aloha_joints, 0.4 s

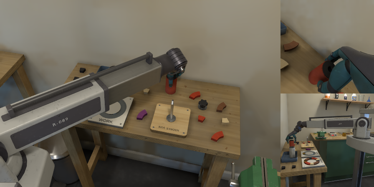R joints 53 85 196 28 -59 -52, 563 -547 74, 0 0 -100, 98 -19 0, 57, tips 15 12 122, 24 84 123, 6 83 123, -9 32 78, -18 32 70. Torso joints 715. Base. Camera -318 -426 883, 70 2 -71, 0 -100 -2
[0.931, 1.480, 0.196, 0.495, -1.031, -0.901, 0.61, 0.015, 0.012, 0.122, 0.024, 0.084, 0.123, 0.006, 0.083, 0.123, -0.009, 0.032, 0.078, -0.018, 0.032, 0.070, 0.715, 0.000, 0.000, 0.000]

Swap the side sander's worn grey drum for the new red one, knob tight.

[0.931, 1.481, 0.196, 0.495, -1.032, -0.901, 0.42, 0.015, 0.021, 0.122, 0.024, 0.075, 0.123, 0.006, 0.072, 0.123, -0.009, 0.032, 0.077, -0.018, 0.032, 0.071, 0.715, 0.000, 0.000, 0.000]
